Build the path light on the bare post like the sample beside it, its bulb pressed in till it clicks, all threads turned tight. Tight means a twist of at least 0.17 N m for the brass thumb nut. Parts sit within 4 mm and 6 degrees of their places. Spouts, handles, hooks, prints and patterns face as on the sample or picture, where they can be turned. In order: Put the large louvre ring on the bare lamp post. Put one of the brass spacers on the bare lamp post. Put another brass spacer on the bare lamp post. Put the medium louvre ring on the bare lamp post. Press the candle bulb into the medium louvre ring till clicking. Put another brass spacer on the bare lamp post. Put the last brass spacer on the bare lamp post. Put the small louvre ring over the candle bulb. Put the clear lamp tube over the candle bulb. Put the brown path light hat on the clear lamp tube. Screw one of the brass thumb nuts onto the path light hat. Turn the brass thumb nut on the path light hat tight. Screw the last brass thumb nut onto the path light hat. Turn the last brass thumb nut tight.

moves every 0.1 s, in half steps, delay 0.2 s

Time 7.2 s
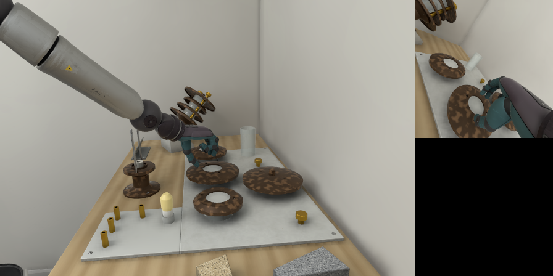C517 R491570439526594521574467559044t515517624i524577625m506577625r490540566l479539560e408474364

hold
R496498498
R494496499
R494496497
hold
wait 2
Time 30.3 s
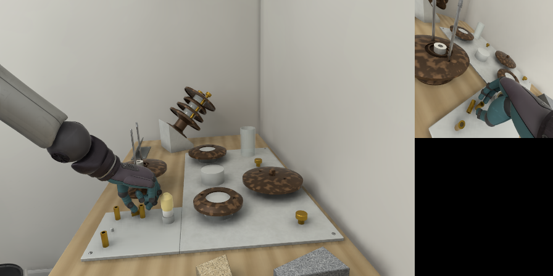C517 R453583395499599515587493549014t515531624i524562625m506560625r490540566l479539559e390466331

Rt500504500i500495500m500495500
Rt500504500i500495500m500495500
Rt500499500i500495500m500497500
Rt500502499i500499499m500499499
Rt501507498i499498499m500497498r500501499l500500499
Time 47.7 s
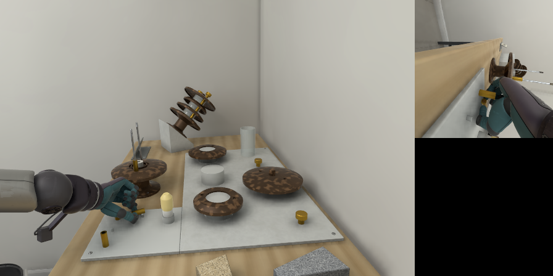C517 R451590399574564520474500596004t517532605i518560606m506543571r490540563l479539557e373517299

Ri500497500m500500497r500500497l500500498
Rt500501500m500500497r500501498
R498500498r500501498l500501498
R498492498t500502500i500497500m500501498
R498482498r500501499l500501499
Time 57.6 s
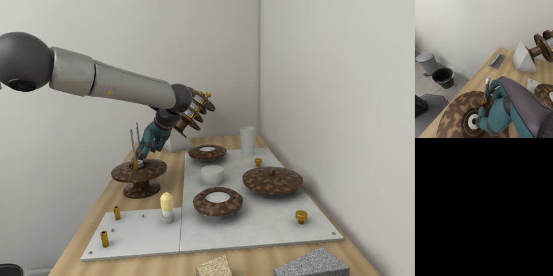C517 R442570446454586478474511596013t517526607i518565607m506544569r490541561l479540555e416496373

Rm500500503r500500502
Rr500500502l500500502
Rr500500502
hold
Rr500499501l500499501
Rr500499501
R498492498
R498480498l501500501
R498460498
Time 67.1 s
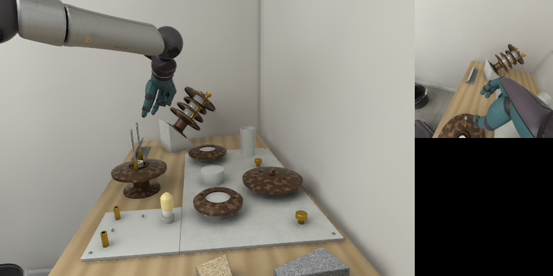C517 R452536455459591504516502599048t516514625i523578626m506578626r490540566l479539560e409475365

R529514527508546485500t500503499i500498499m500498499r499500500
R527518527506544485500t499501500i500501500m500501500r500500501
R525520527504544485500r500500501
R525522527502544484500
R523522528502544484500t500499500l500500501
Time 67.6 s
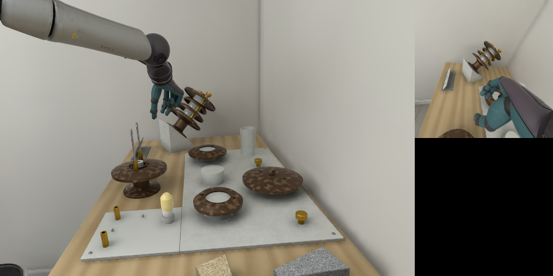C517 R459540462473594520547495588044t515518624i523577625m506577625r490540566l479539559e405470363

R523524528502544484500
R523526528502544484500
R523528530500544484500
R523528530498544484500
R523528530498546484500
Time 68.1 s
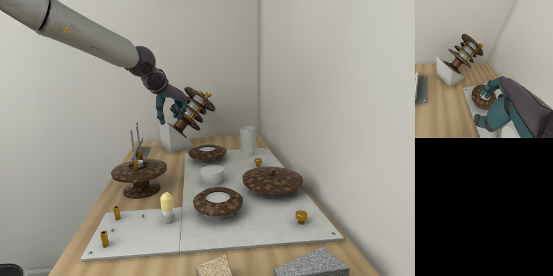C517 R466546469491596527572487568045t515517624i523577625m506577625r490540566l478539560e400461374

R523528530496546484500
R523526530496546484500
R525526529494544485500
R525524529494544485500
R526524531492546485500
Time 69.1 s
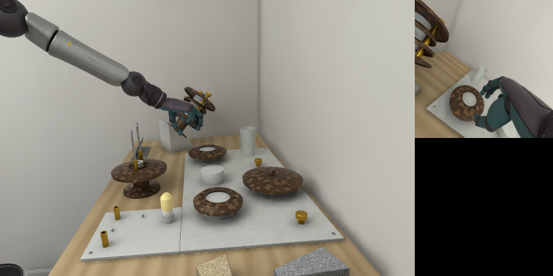C517 R479559481526596513596473511045t515517624i523577625m506577625r490540566l478539560e367473444

R522530540487544489500
R520532534489542491500
R517534528489536491500
R512534517491526493500
R507532509496516496500
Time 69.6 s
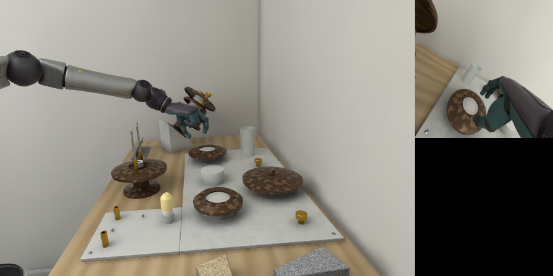C517 R485565489535594496592465484045t515517624i523577625m506577625r490540566l478539560e362505455

R502520502498508498500
hold
hold
hold
Rt499491500i498494500m498494500
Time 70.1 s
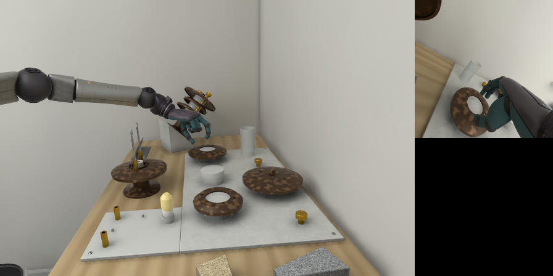C517 R486569490536593491590463478045t515517624i523577625m506577625r490540566l478539560e366512454

Rt498493502i499496501m497496502
Rt498491501i500496501m498496501
Rt498491501i500496501m499495501
Rt498489499m500494499
Rt498489499i500495500m500494499
Rt498489498i500494499m500493498
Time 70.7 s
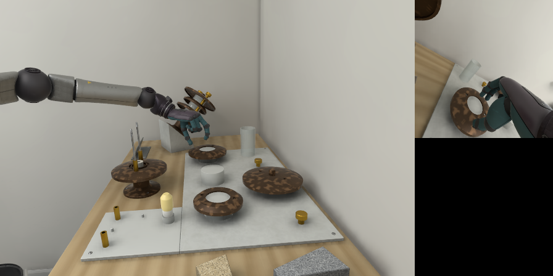C517 R486569490536593491590463478051t512504626i522571627m503571627r490540566l478539560e366512454

Rt499490498i500494499m500494499
Rt499491497i499494499m501494499
Rt499493498i499495500m501494499
Ri499495500m501494499
Ri500494499m500494499
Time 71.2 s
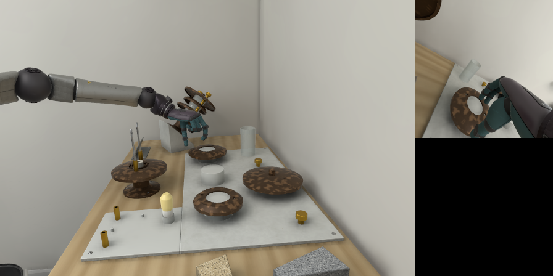C517 R486569490536593491590463478058t510489623i522562626m504561625r490540566l478539560e366512454

Ri500492498m500494498
R498500498i499492498m500494498
R500512498i499494498
R504524498
R504534498
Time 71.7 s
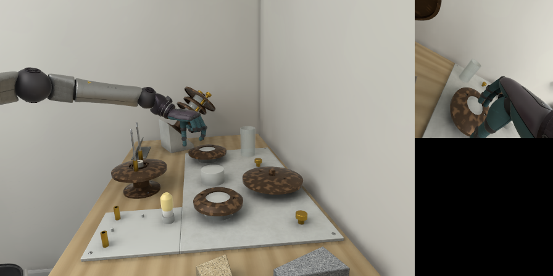C517 R486570490536593491590463478051t510486622i521552624m504551622r490540566l478539560e366513454

R502534498
R496530500
R494524501
R494516499
hold
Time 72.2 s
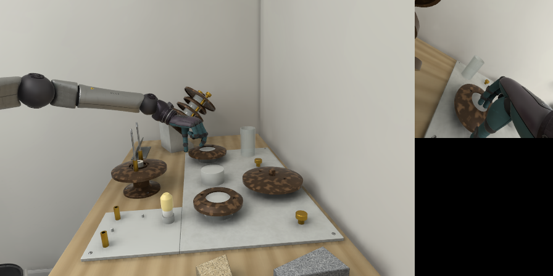C517 R487576490536593491590463478049t510486622i521550623m504550622r490540566l478539560e368517453

hold
Rt502509503i500499500
Rt502510503
Rt504521505i500498499
Rt503520503i500497498
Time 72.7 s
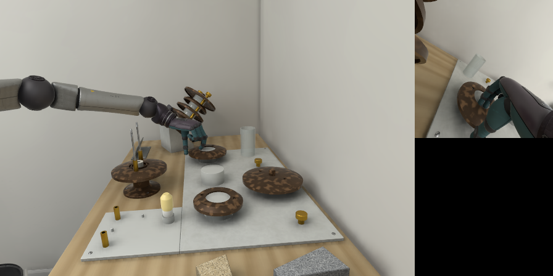C517 R487578490536593491590463478043t511492624i521550623m504550622r490540566l478539560e368518453

Rt503522502i500498498
Rt503522502i500495498m500497498
R498498498t502522501i500493497m500495497
Rt502522501i500493498m501492496
Ri499493497
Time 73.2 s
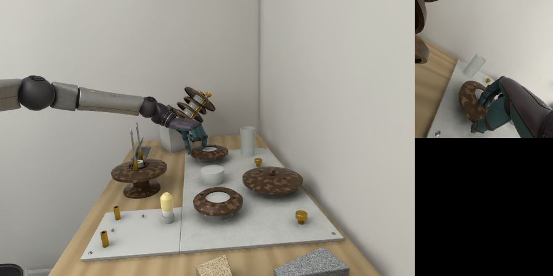C517 R486578490536593491590463478038t514500626i522554624m504554623r490540566l478539560e368518453

hold
hold
hold
Re504516500
Re500528500
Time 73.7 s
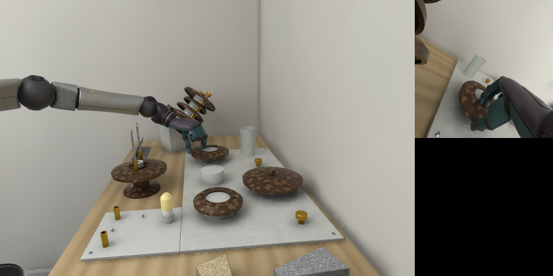C517 R486578490536593491590463479035t515503626i521553624m505554624r490540566l478539560e368518453

Re498536500
R498498498
R498486498e498512500
R496470496e494492505
R491446489500498500500e475474513
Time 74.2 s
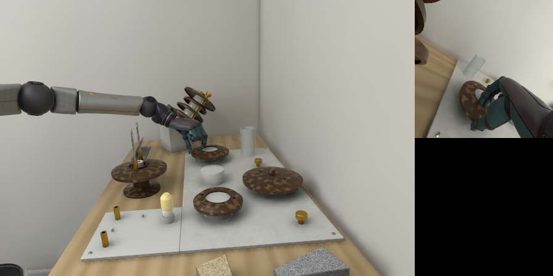C517 R486577490536593491590463478035t515503626i521553624m505554624r490540566l478539560e367522453

R480428480500494500500
R464414464500488500500
R450408447500482500500
R439402434500478498500
R434402429500476498500
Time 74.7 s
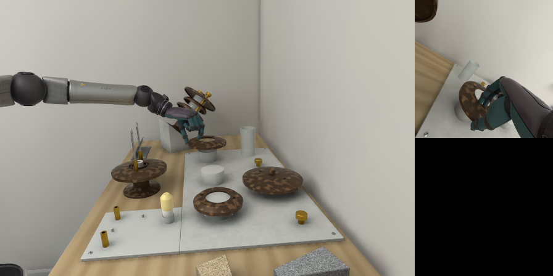C517 R482563485536593493592464484035t515503626i521554624m505554624r490540566l478539560e356510458

R434404427498476498500
R434408425498476498500
R431414423498476498500
R427420419498474498500
R423428416498474500500
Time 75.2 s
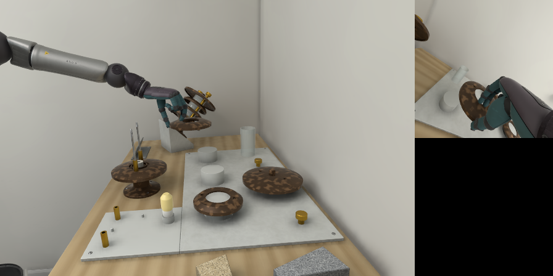C517 R468543470538592500592462501035t515503626i521554624m505554624r490540566l478539560e340476454

R420438410498474500500
R416452407500474500500
R413466405500474500500
R411482403500474498500
R413492405500476498500
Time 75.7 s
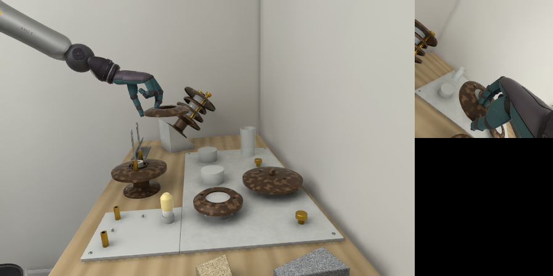C517 R451531452538592506590462519035t515503626i521554624m505554624r490540566l478539560e336443427

R418502412500478498500
R430506425500482500500
R450514449500488500500
R473520471500492500500
R489516489
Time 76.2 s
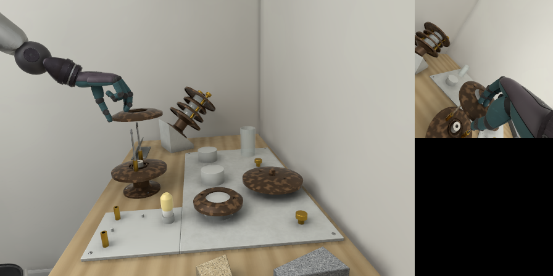C517 R435531435538592512586461533035t515503626i521554624m505554624r490540566l478539560e336429401

R496508496
hold
R498498496
hold
hold
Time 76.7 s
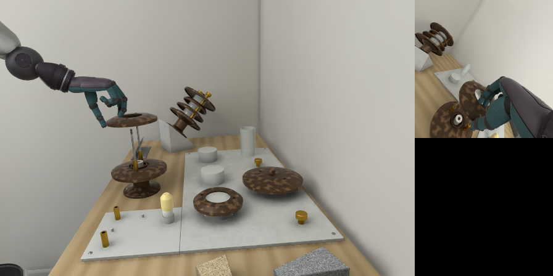C517 R433533433537592513585461535035t515503626i521554624m505554624r490540566l478539560e337429401

hold
R500498498
hold
hold
hold
R498500498500500500500
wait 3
R500502496500496500500
R502508496502492500500
R503516494502488500500
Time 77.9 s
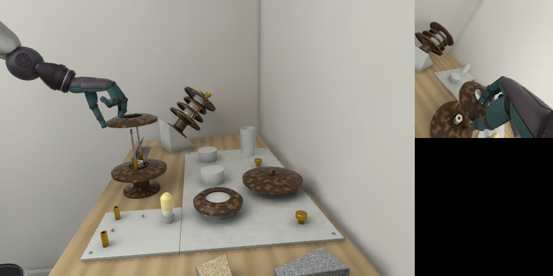C517 R434534433537592513585461535035t515503626i521554624m505554624r490540566l478539560e338429401

R503522494504486500500
R501520494504486500500
R499518494504488502500
R498514496502492502500
R498514496
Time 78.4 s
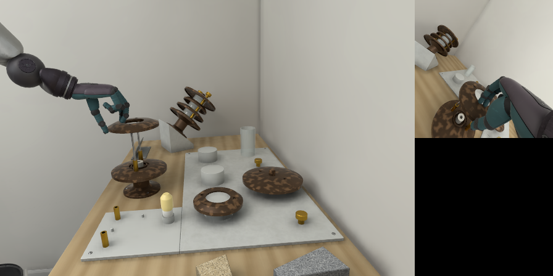C517 R435538433535592518582460542035t515503626i521554624m505554624r490540566l478539560e345430400

R498512498
R498512498
R498508498
hold
hold
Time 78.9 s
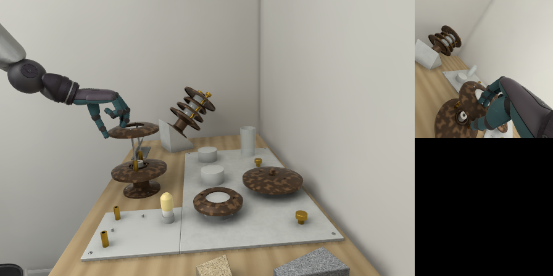C517 R434541432534592519581461543035t515503626i521554624m505554624r490540566l478539560e347431402

hold
R498512498
R498530498
R498554498
R500570498
R498578498
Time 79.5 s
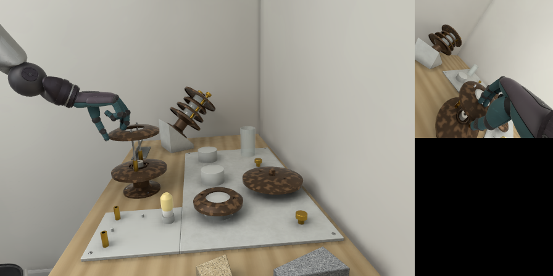C517 R434544432534592519581461543035t515503626i521554624m505554624r490540566l478539560e351434407

R498576498
R498560498
R498542498
R498522498
hold
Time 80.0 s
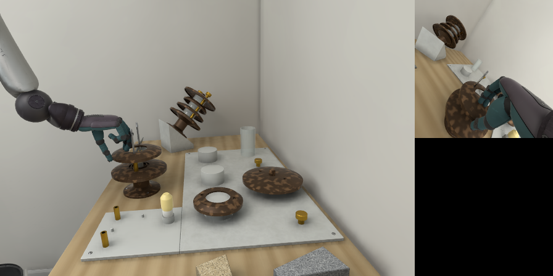C517 R434560432534592519581461543035t515503626i521554624m505554624r490540566l478539560e362444419

hold
hold
Rt496488497i500504500m500504499
Rt496484496i499504500m501504500
Rt496482495m501504500
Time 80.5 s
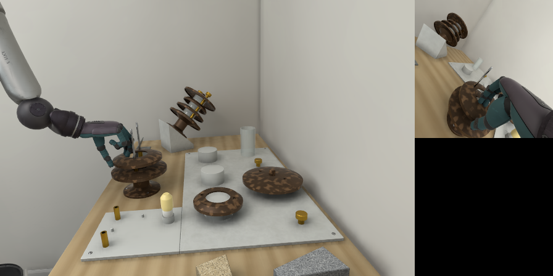C517 R434562432534592519581461543036t515503626i521554624m505554624r490540566l478539560e363445420

R498500498t498491498i500504500m500505501
Rt499499500m499502501
Rt499500500i501502501
Rt499498499i500499501
Rt499496498m499500500
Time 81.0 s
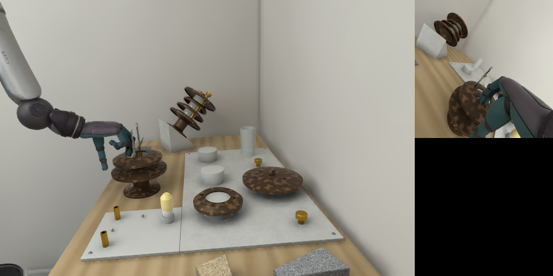C517 R434562432534592519581461543057t511488622i521560624m505560624r490540566l478539560e363445420

Rt499496499i500500501m499500501
hold
Rt500499500
hold
Rt500499500
R498496498
R498486498
R498474498
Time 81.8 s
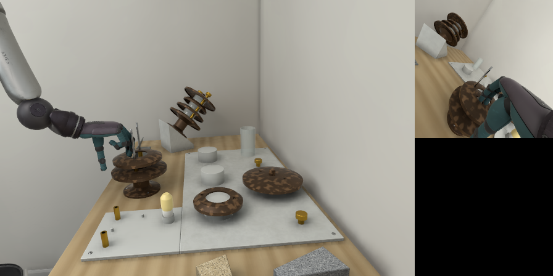C517 R434562432534592519581461543062t509483621i521560626m504560626r490540566l478539560e363445420

R498460498
R498456498
R500466498
hold
R500494500
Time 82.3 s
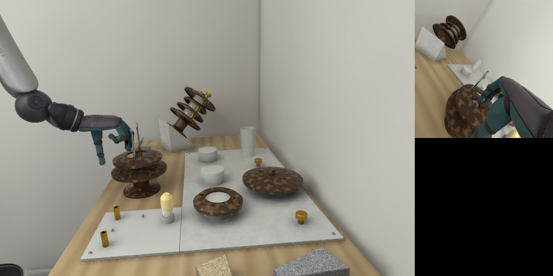C517 R434556432534592519581461543062t509482620i521560626m504560626r490540566l478539560e358440414

hold
hold
R498482498t505513504i502513500m502515500
R498464498t506522504i503518500m502519500
R498432496
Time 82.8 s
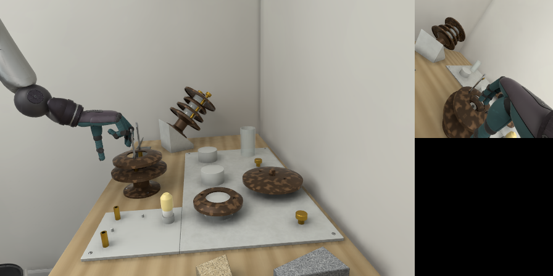C517 R435554432534592519581461543062t510483621i521560626m504560626r490540566l478539560e357439413

R501412492t502514501
R521410472498506504500t500511500
R545424447495512509500t500507500
R568454420492518515500t500503500i500498499m500497499r500500499l500500499
R580484407490520519500t500504500i500501500m500499500
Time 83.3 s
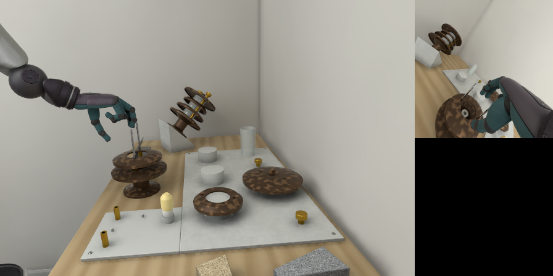C517 R436540430534592518582462542054t515509625i524578626m506579626r490540566l478539560e348430398

R584516400490524521500t500505500i500499500m500498500e562510479
R582540401492524521500t500512499i499496500m500496499r500500498l501500498e581520487
R577562407492524521500t500502500i500501500m500501500r500500501l501500501
R571574414494524521500r500500501
R566584420494524521500l500500501
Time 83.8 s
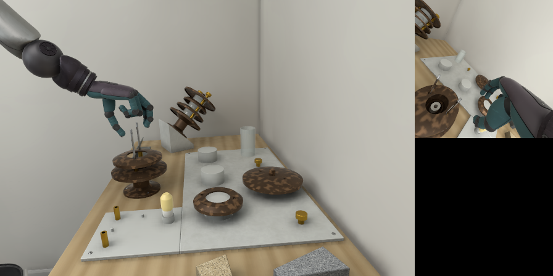C517 R453540410522597507593477530041t515518624i523575625m506575625r490540565l479539558e360432391

R561588427496522519500
R553586434496520517500
R546578445498516514500
R532562460497512510500
R518546476499508506500
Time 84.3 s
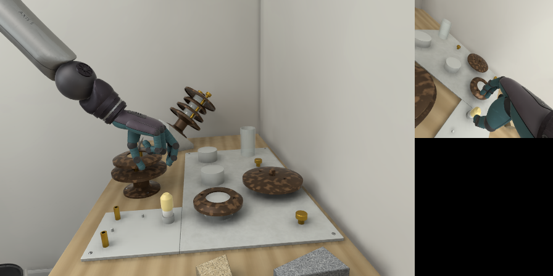C517 R466559394508600501599492515048t515515625i524578625m506578625r490540566l479539559e381442384

R505526489
hold
R500502498
hold
hold
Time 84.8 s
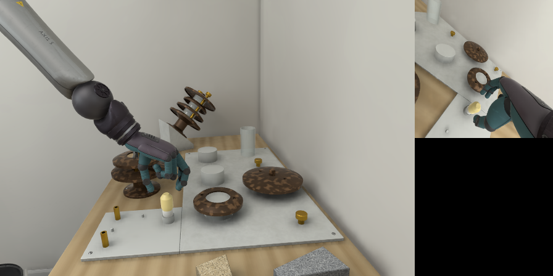C517 R470567390503600500599497510048t515515625i524578625m506578625r490540566l479539559e387446384

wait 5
R496498500
hold
hold
hold
R496506498t500506500i500495500m500495500
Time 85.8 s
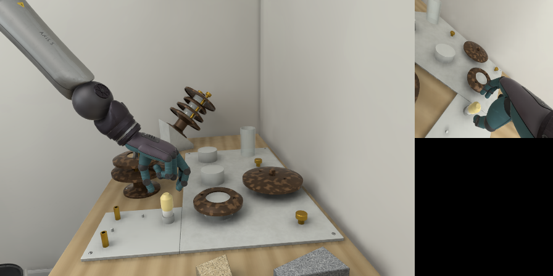C517 R470567390504600500599496510048t515515625i524578625m506578625r490540566l479539559e387446385

R496516498
R496530500502498500500t500506500i500495500m500495500
R498536500t500505500i500495500m500495500e520528536
R498534498t500505500i500495500m500495500e520528536
R498528498500500500500t500505500i500495500m500495500e516524533
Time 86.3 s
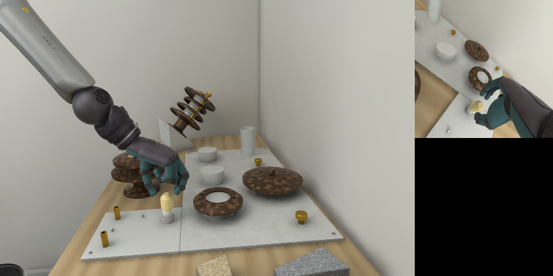C517 R469571390504600501599496511035t515522625i524572625m506572625r490540566l479539559e389449389

Rt500505500i500495500m500495500
Rt500505500i500495500m500495500
R498500498t500506500i500495500m500495500
Rt500500499i500495500m501500500
Rt500503499i500499500m500498499
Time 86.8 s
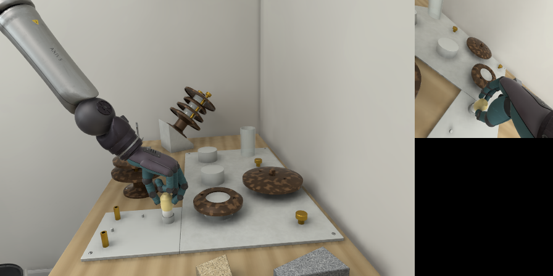C517 R469575390503600501599496511022t515527625i524565626m506566626r490540566l479539559e391452393

Rt500511497i499496499m500495498r500500499l500500499
Rt501518495i499494497m499492497r500500497l500500497
Rt501519495i499492497m500491497l501500497
Rt502517495r500500497
Rr500500497l501501498
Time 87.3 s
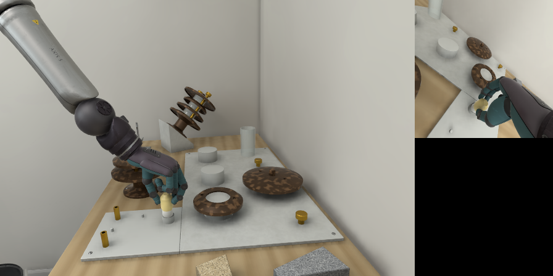C517 R469575390503600501599497511020t515529624i524563625m506565625r490540564l479539557e391452393

Rl501500498
R498496498r500500497l500500498
R498484498r500500497l500500498
R498470498
R498454500r500501497l500501498
R496448498
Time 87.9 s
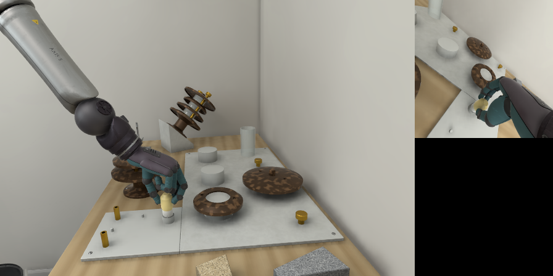C517 R470574390503600501599496511020t515529624i525563625m507565625r490540559l479540554e390451391

R498442498
R498442498r499501499l500501499
R498438500
R494434505500498500500
R486424520500490500500t502516495r500502499
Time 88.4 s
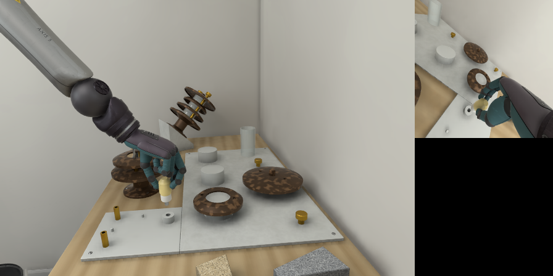C517 R469563390503600501599497511020t515529624i525563625m507565625r490541557l478541552e384444375

R476414535500482500500
R462408556500472500500
R454406573500466500500t502517495i498492498m499490496
R447408584500460500500e459492434
R447408586502460502500t502519494i498491497
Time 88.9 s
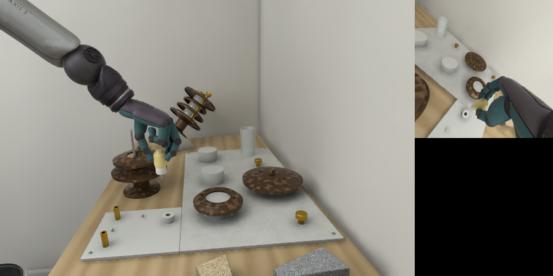C517 R466546397504600500598496522020t516529624i525563625m507565625r490543556l478541551e374439357

R447408586502458502500
R445410588502458500500
R442418595500458500500
R440432599500458500500
R440464599500460500500
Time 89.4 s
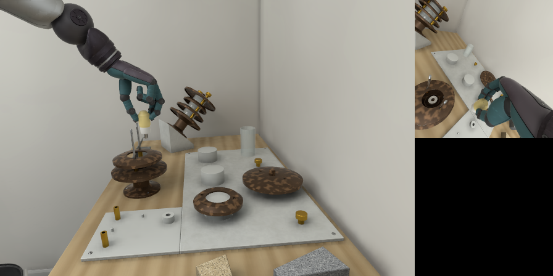C517 R455527415503600502587496550019t516529624i524563625m506565625r490543556l478541551e368438347

R445502590502464500500t502517495i498492498
R457544567502474500500t502515496i499493498m500492497e541522508
R472570541502484502500t501513496i499494498m500493497
R484582518500492502500
R493580507
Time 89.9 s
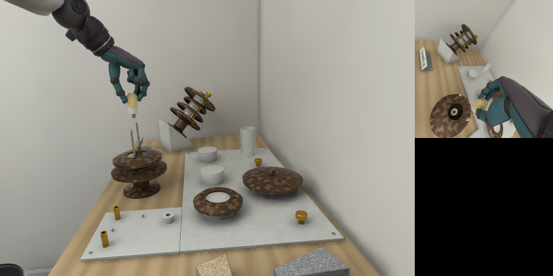C517 R444525434503600502571496570020t516529624i524564625m506565625r490543556l478541551e374442348

R494578501
R496574498
R498564498
R498550498
R498530498
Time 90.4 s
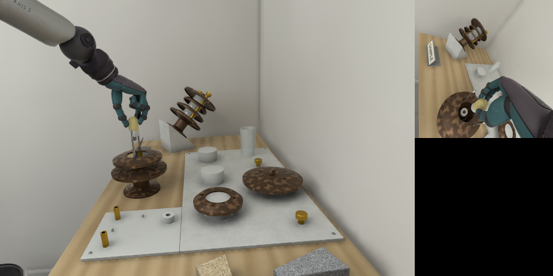C517 R443542436502600502569497572020t516529624i524563625m506564625r490543556l478541551e380444354

hold
hold
hold
hold
hold
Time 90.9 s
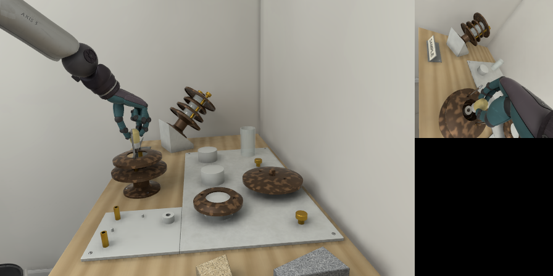C517 R443548436502600502569497572020t516529624i524563625m506564625r490543556l478541551e381444356

hold
R500512500
R500526500
R500536500
R500536500498500498500
R500528500
R498522500
R498516498
